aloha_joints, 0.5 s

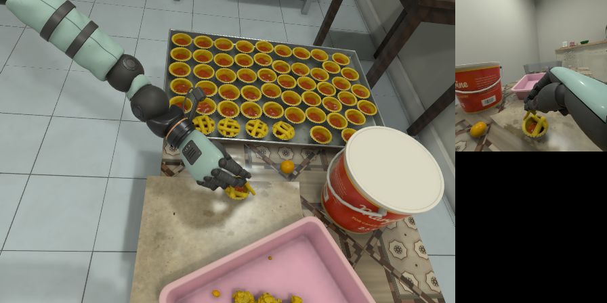R joints 17 12 51 24 13 57, 547 -263 626, 81 -12 -58, 16 -89 42, 0, tips 14 41 126, 21 50 125, 5 50 127, -12 41 60, -27 38 55. Torso joints 181. Camera 432 -565 1169, 13 55 -83, 99 -3 13
[0.299, 0.210, 0.888, 0.413, 0.222, 0.988, 0.00, 0.014, 0.041, 0.126, 0.021, 0.050, 0.125, 0.005, 0.050, 0.127, -0.012, 0.041, 0.060, -0.027, 0.038, 0.055, 0.181]

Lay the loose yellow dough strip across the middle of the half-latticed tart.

[0.294, 0.185, 0.829, 0.427, 0.298, 1.026, 0.00, 0.015, 0.050, 0.123, 0.020, 0.044, 0.123, 0.005, 0.045, 0.124, -0.011, 0.041, 0.060, -0.027, 0.038, 0.055, 0.181]
